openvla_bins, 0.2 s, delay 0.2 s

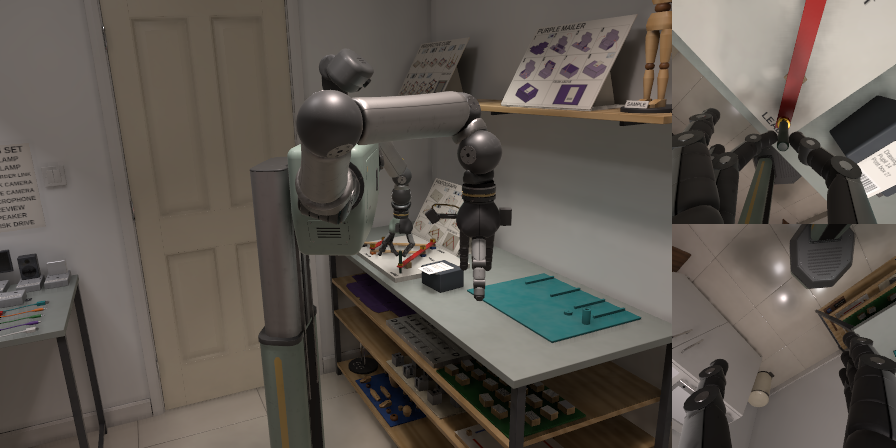R 266 98 1015, 5 96 26, 20 -27 94, 126, tips 0 -75 145, 23 74 147, 0 74 147, -23 74 147. L 254 113 2124, 2 96 29, 92 9 -38, 12, tips 0 15 145, 23 -78 145, 0 -15 146, -23 -78 145. Base. Camera 800, -5 -96 -27

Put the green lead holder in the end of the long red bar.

128 128 128 128 128 128 255 128 128 128 128 128 128 128 128 128 128 128 128 128 128 128 128 128 128 48 128 128 128 128 123 124 128 129 128 128 123 125 128 128 128
